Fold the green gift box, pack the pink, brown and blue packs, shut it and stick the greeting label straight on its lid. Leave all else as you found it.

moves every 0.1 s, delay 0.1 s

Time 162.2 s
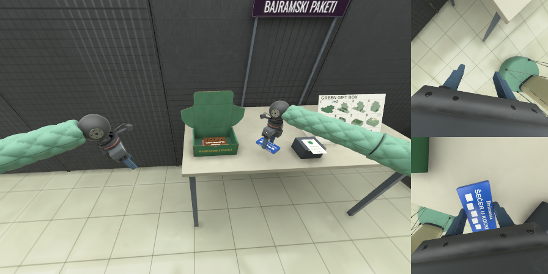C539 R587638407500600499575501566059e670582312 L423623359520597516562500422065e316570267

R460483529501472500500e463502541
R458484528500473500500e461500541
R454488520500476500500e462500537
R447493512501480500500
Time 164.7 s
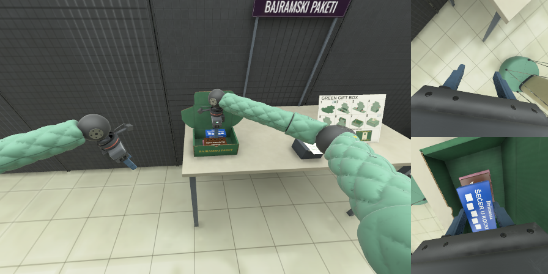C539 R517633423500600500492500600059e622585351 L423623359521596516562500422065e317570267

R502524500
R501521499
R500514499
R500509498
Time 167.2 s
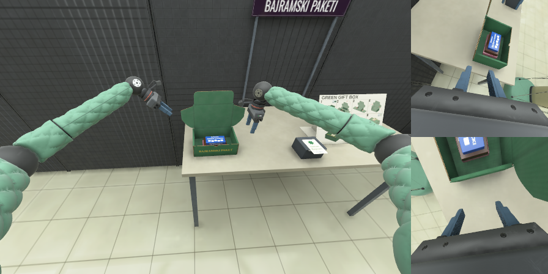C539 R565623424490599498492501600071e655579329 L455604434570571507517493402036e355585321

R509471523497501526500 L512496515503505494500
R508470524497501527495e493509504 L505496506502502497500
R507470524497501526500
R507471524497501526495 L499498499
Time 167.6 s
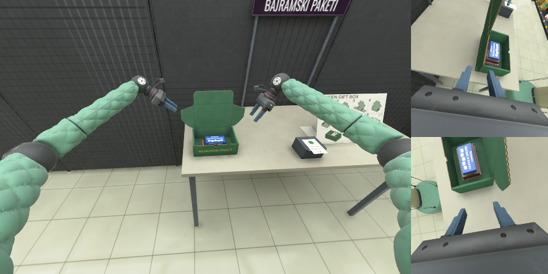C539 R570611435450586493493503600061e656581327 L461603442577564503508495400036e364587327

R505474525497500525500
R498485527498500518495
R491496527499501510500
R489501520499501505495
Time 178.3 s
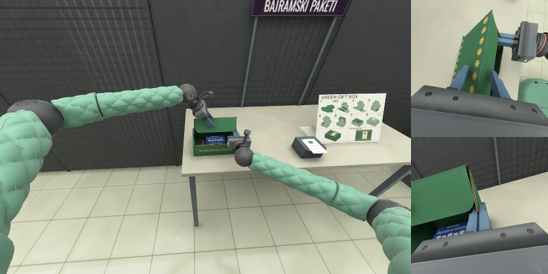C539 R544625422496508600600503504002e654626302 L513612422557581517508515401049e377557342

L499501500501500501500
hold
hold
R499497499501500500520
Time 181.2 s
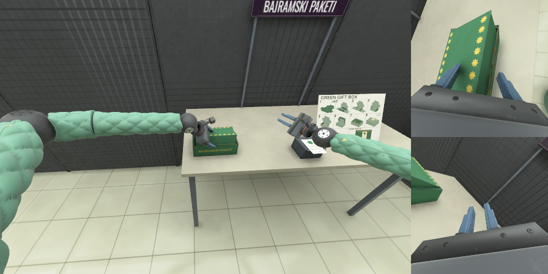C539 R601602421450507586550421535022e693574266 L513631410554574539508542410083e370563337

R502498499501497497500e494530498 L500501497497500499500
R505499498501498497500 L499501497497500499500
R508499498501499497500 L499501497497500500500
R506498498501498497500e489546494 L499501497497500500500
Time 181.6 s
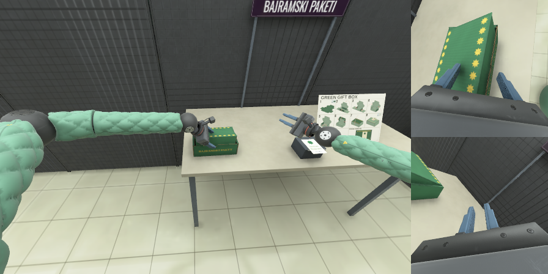C539 R604602421447508585545418536022e692581263 L513631409555575537508539408083e370563337

R506500498500498497500e488547494 L500501497497500500500
R508498498501498497500e488540496 L499501497497500500500
R508500497501498498500 L499501497497500500500
R507499497501498498500 L499500498497500500500
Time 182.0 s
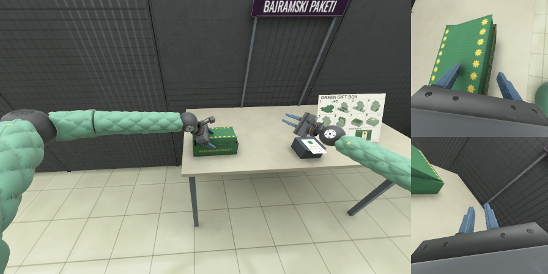C539 R606602421445510583541417537022e689594259 L513632408555577534508536407083e370563338

R509499497501498497500e492521499 L500501498497500500500
R521502493503495493500e488533493 L500506497496500499500
R535506487505491489500 L500511496494500499500
R544510479507489487500 L500512496495500500500
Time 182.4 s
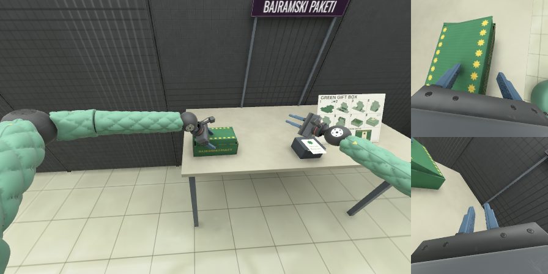C539 R611603420443511581536414537022e687604256 L513633408555578531509532406083e371563338

R549511473509490487500 L500508497497500500500
R551513467510492489500 L499507498
R550513463511494490500e480537473 L499505498
R547512460512497492500 L498497498
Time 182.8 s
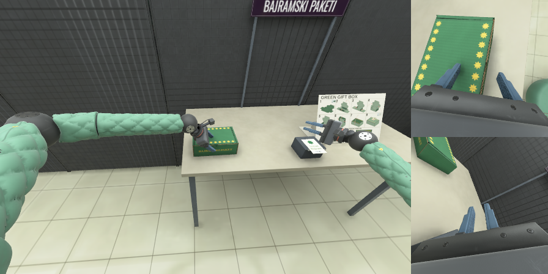C539 R633609409433513573513405529022e680620243 L513637407555579527509526404083e371566338

R545512458513500494500 L495483497e502491502
R542510457513502495500 L493470496
R536507460513503496500 L493464496
R528505468511504497500 L484470500498499502479
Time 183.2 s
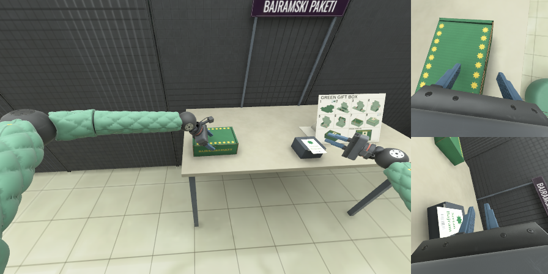C539 R653614392434507574503401512022e670635228 L512632406555579526509526404082e370562338

R518502480507503498500 L467482508494496504500e491484495
R509500489504502499500 L451490515491494506460
L445493518490493507460
R499499498 L445493518489493508460
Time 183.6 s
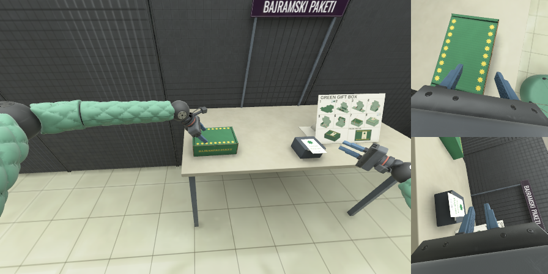C539 R662616383437500578500400500022e663642221 L499623410550583523512520403062e364555335

L446493517489493508478e492490495
Re500498505 L450493515490493507465e495490496
Re501500505 L453493514492494506500e496491497
L463495511493495505485
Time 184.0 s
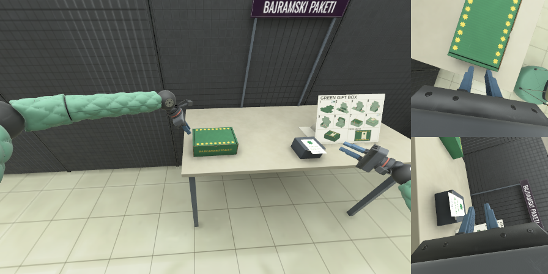C539 R663617382437500578500400500022e663643220 L478622417539591514521506402015e359551330

L475496507495497504500
L486497503497498503500
L493498501
hold
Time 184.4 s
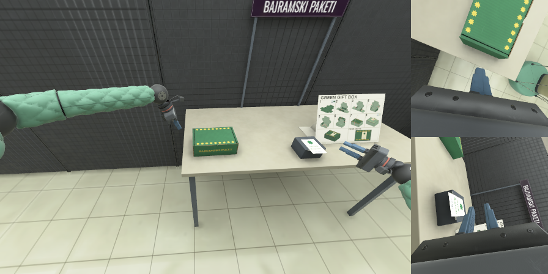C539 R663616382437500578500400500022e663643220 L466620420533594509526500403000e357548329

hold
hold
R495522503500499500500
R491544508
R488548511
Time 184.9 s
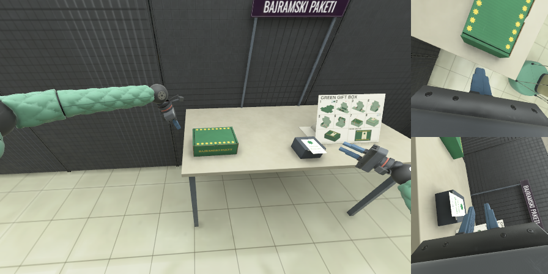C539 R662620383437500578500400500022e662644221 L466620421533594509526500403000e357548329

R486539513e484517518
R486524514e489512519
R486514515e493508519
R487504514e498503518
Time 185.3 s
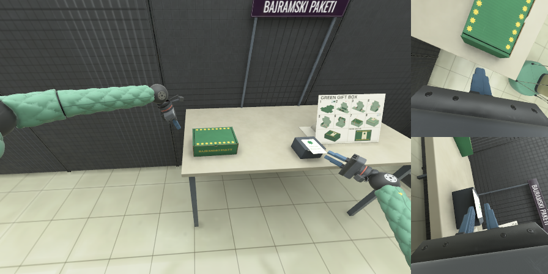C539 R657638388436500577500400500022e655651225 L466620421533594509526500403000e357548329

R488500512500500499478e499501516
R493498507
R497498502500500500500
hold
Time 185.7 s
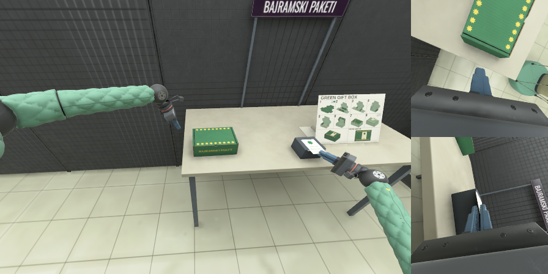C539 R653639394436500577500400500000e655653230 L466620421533594509526500403000e357548329

hold
R499499499
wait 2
R499497491
R500494483
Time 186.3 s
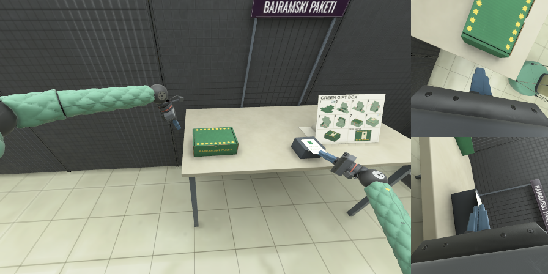C539 R653639394436499577500400499000e654653230 L466620421533594509526500403000e357548329

R501491477
R501488476
R501485476
R500481477
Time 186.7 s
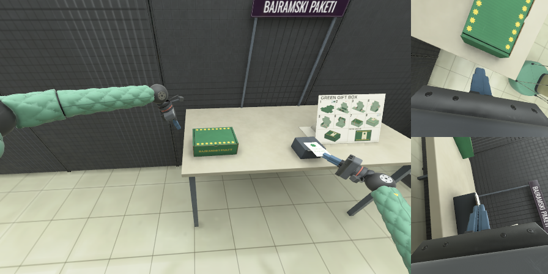C539 R653636386436500577500400500000e655652222 L466620420533594509526500403000e357548329

R493480481
R484482487499500500500
R467483498498500500500e505496499
R452485509497499500500
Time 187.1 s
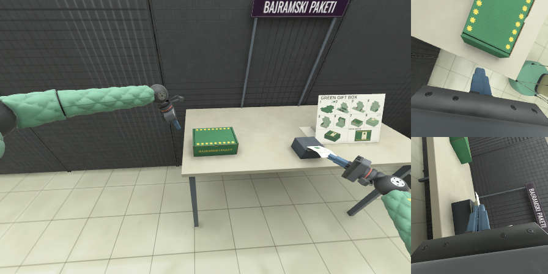C539 R651630379437501577500400501000e657649214 L466620421533594509526500403000e357548329

R444487516497499500500
R443488516497500500500
R442488515497500500500
R441487515497500499500e520481525
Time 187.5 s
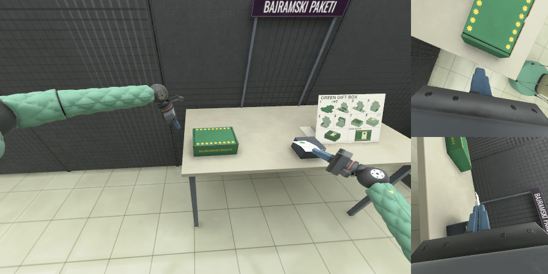C539 R629624384436504577500400505000e661645217 L466620421533594509526500403000e357548329

R442487516497500499500e523477531
R441487517497500500500
R443488516497500500500
R444488515497500499500e533451550
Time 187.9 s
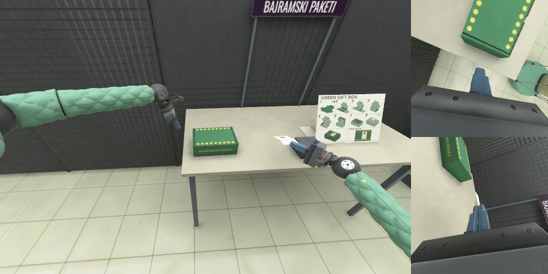C539 R605620391436508577499400510000e671635228 L466620421533594509526500403000e357548329

R448491514497500499500e528453551
R455494512e508481544
R455496511498500500500e484520537
R450499513497500500500e462552535
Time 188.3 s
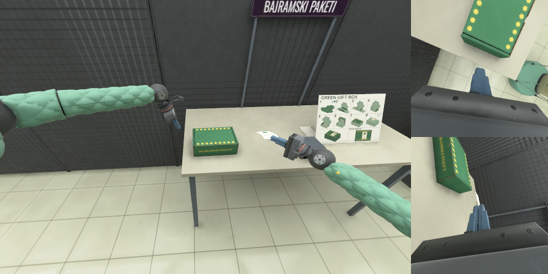C539 R583617397436511576499401513000e681618246 L466620420533594509526500403000e357548329

R448500515e450562536
R444500516498500499500e443560538
R441501516497500499500e440553540
R440501516497500500500e440545540
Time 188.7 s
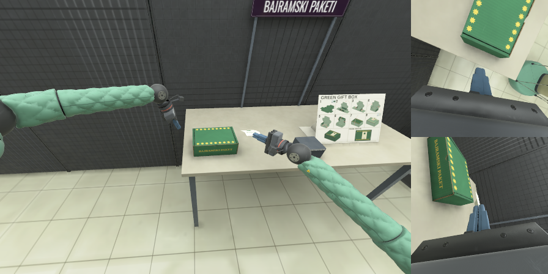C539 R562617403436514576499401517000e662641259 L466620420533594509526500403000e357548329

R441502516497500500500e440538539
R441501516497500500500e440532539
R442501515e441526537
R447501514498500499500e447521533
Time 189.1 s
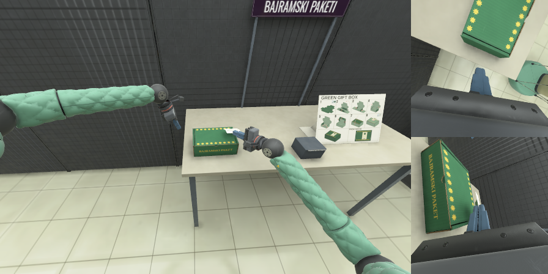C539 R537619411436517575499402521000e638658273 L466620420533594509526500403000e358548328

R456501511498500499500e456514527
R468499507498500500500e468508520
R482499504
R493499501
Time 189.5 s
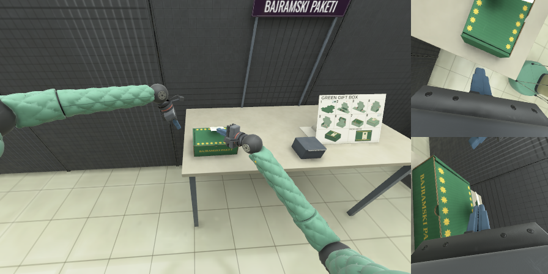C539 R518619416436520575498403524000e620665283 L466620420533594509526500403000e358548328

hold
hold
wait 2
R501499500
R502499500
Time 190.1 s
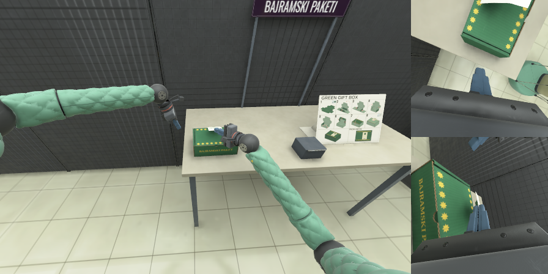C539 R516619416436520575498403524000e618665284 L466620420533594509526500403000e358548328

hold
R501499499
hold
hold
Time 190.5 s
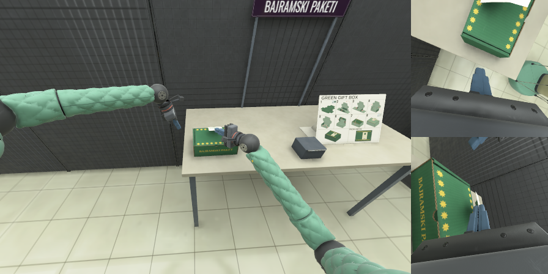C539 R517620416436520575498403524000e618665284 L466620420533594509526500403000e358548328

R500510498493500499500 L522503506500503500500
R500521497485500499500e497500505 L543507513500506500500e539510529
R501525496481500499500e499496511 L556510516500507500500e550511534
R502523494481500498500 L555509516501507500500e550512532
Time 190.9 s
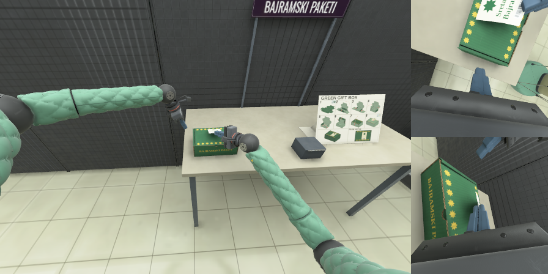C539 R517626416437530571497407537000e618665285 L478622424533594507521500402000e365549334

R502517494486500498500 L553508514501506500500e552513530
R500513495492500499500 L553507514501506500500e553513527
R499507497 L551509513500506500500e553516524
L548511510500505500500e550518520
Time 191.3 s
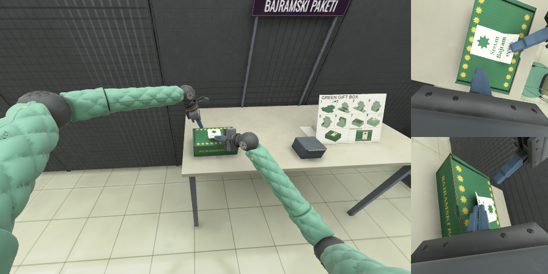C539 R517633414437543565496415552000e618664287 L500626431534594504512500401000e384552345

L542515506e543517515
L536516503501501499500e537516512
L520517501e524516507
R499499498499500500510 L507514499
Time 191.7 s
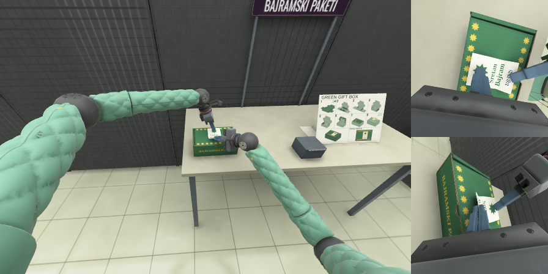C539 R517633414437543565496415552000e618664287 L516633433534594502508500400000e400557352

R499499498499500500509 L499508499
L499506499
hold
hold
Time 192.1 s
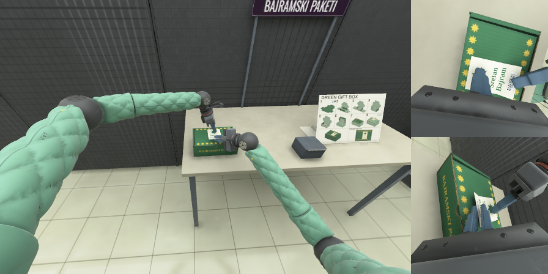C539 R517633414437543565496415553009e618664287 L517635434535594503508500400000e403559352

hold
R499499500
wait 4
R497499500
hold
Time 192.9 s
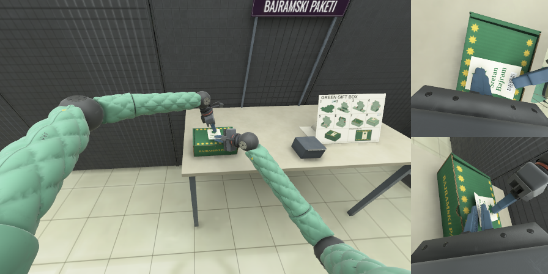C539 R517633415437543565496415553008e618664287 L517635434534594503508500400000e403559353

hold
hold
R499497494
R500494488
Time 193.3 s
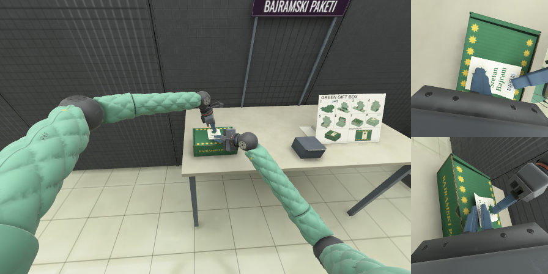C539 R516633415437543565496415553008e618664288 L517635434534594503508500400000e403559353

R501488479
R503483472500500500511
R511478469e515495489 L499498498
R519475469500500500523 L500492495
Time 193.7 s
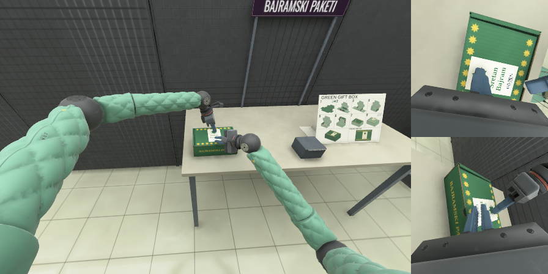C539 R517629407437543565496415553009e620665284 L517635434534594503508500400000e403559353

R524473469 L501491479
R524473468500500500512 L501493464
R523472467e527488488 L500502471
R521474470 L500510488500500500500e504507501
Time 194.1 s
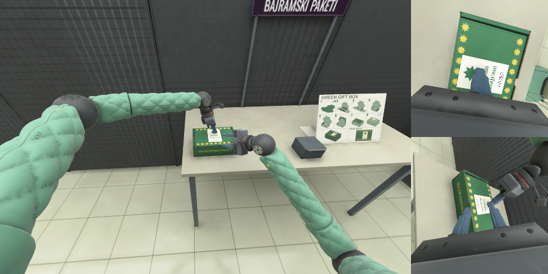C539 R526619393437543565496415553044e629662276 L517634426534594503508500400000e398557350

R514484482 L499511498e507508502
R505494494500499500500 L499504500
L498497500
L498491497
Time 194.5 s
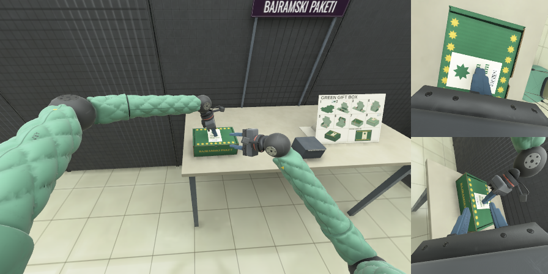C539 R533612386437543565496415553044e637659274 L518636424534594503508501400000e397557351

L500490482
R499497497 L502494467e492497497
L501503473
L500510489
